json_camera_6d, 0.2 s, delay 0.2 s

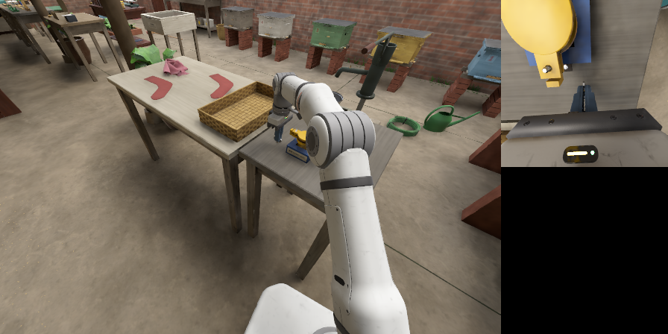R 116 -123 806, 1 69 72, -64 56 -53, 2. Base. Camera 536, 0 -70 -72
{"arm": {"position": [0.116, -0.123, 0.806], "rotation": [0.771, 0.456, -0.444, -0.637, 0.558, -0.532], "gripper": 0.002}, "base": [0.000, 0.000, 0.000]}

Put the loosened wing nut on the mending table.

{"arm": {"position": [0.115, -0.108, 0.821], "rotation": [0.749, 0.474, -0.463, -0.663, 0.542, -0.516], "gripper": 0.000}, "base": [0.000, 0.000, 0.000]}
